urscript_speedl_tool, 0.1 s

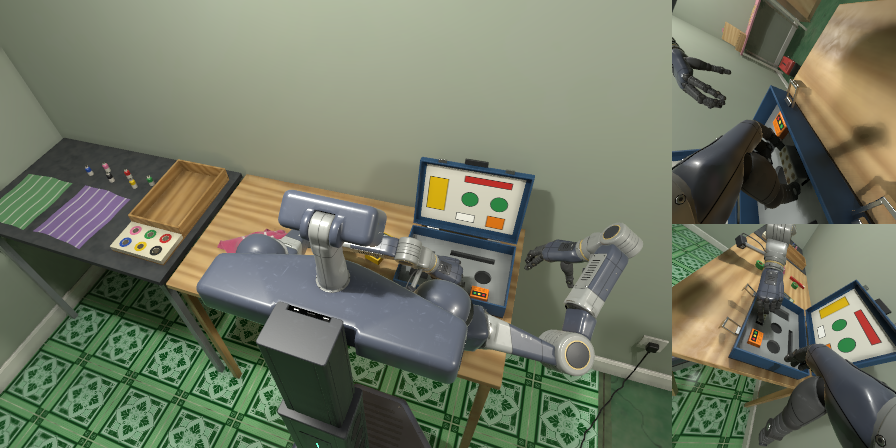R 488 1097 751, 0 100 0, -79 0 61, 96, tips 15 -12 123, 21 106 124, 4 106 125, -13 107 122, -28 104 102. L 229 1198 814, 13 92 37, -94 0 35, 33, tips 14 -14 124, 15 -80 125, 6 -45 63, -10 -42 56, -22 -42 51. Base. Camera 1250, -7 74 67, 99 10 0

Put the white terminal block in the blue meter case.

speedl(in_tool([0.000, 0.000, 0.000, 0.00, 0.00, 0.00]), a=5) # right
rq_move(0) # right
set_thumb([0.000, 0.000, 0.000]) # right
set_index([0.000, 0.000, 0.000]) # right
set_middle([0.000, 0.000, 0.000]) # right
set_ring([0.000, 0.000, 0.000]) # right
set_little([0.000, 0.000, 0.000]) # right
speedl(in_tool([0.010, 0.000, 0.023, 0.00, 0.00, 0.00]), a=5) # left
rq_move(207) # left
set_thumb([0.000, 0.000, 0.000]) # left
set_index([0.000, 0.000, 0.000]) # left
set_middle([0.000, 0.000, 0.000]) # left
set_ring([0.000, 0.000, 0.000]) # left
set_little([0.000, 0.000, 0.000]) # left
set_base([0.000, 0.000, 0.00])
